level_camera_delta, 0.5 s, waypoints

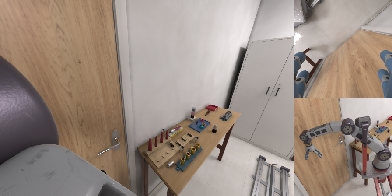R -484 331 51, 0 100 0, -100 0 3, 126, tips 18 -73 147, 18 72 147, -18 72 147, -18 -72 147. Base. Camera 617, 0 34 94, 100 0 0

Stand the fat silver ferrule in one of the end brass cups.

R529597544501531500469t500516500i500480500m500480500r500520500 B500500500
